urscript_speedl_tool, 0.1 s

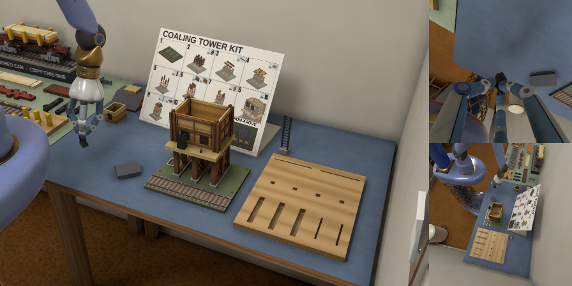R -343 642 1005, -15 96 -24, 90 4 -43, 12, tips 0 -18 146, 4 2 145, -17 11 147. Base. Camera 733, 1 56 83, 100 -1 0

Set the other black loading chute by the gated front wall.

speedl(in_tool([-0.008, 0.157, -0.119, 0.05, 0.31, 1.23]), a=5)
rq_move(254)
set_thumb([0.000, 0.000, 0.000])
set_index([0.000, 0.000, 0.000])
set_middle([0.000, 0.000, 0.000])
set_base([0.000, 0.000, 0.00])
